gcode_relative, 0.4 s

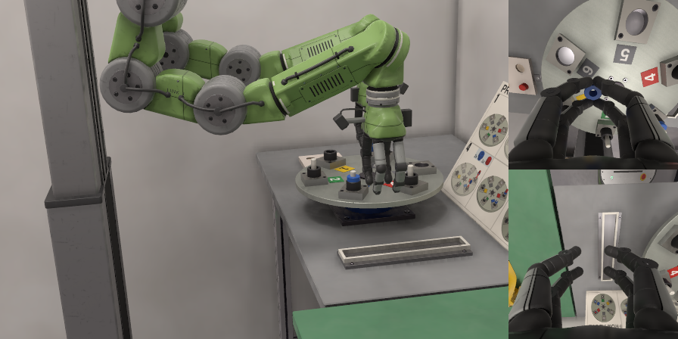R 475 -283 182, 0 0 -100, -1 100 0, 34, tips 19 -25 146, 18 25 146, -18 24 147, -18 -25 147. L 554 84 149, -1 0 -100, 10 -99 -1, 0, tips 19 6 146, 18 -8 145, -18 -6 146, -18 7 146. Base. Camera 111 -1532 645, 9 94 -31, 99 -12 -6

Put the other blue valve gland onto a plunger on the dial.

T1 G91 G1 X0.0 Y-0.4 Z-0.1
T2 G91 G1 X23.7 Y-91.1 Z15.7 A0.1 B-0.1 C-2.0 S0.0
